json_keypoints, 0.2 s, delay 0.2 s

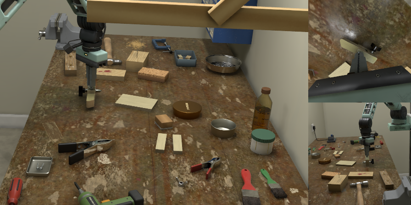R 523 350 974, 0 0 -100, -68 73 0, 2. Camera 622 -1276 1651, 7 91 -41, 100 -5 6
{"arm": {"points": [523.2, 350.3, 1094.3, 530.6, 342.4, 974.3, 515.7, 358.3, 974.4]}}

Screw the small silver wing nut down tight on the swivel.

{"arm": {"points": [523.0, 350.1, 1089.0, 520.3, 340.6, 969.0, 525.4, 360.0, 969.0]}}
